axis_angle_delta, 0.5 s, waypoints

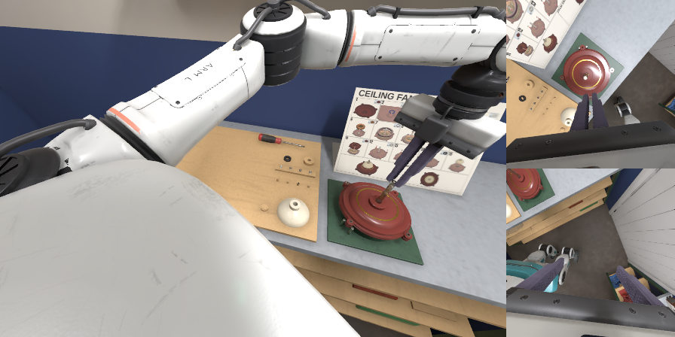R 272 -380 430, 0 0 -100, 0 -100 0, 128. L 548 59 211, -1 0 -100, -20 -98 0, 9. Base. Head 49 46. Camera 123 61 527, 45 53 -72, 76 -65 0

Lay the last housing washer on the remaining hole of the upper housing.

right position: 0.0 0.0 0.0; rotation: 0.97 0.26 -0.03 0.1
left position: 2.4 -2.0 -0.2; rotation: -0.03 -1.00 0.03 0.7; gripper: 0.6
head: -0.1 0.0
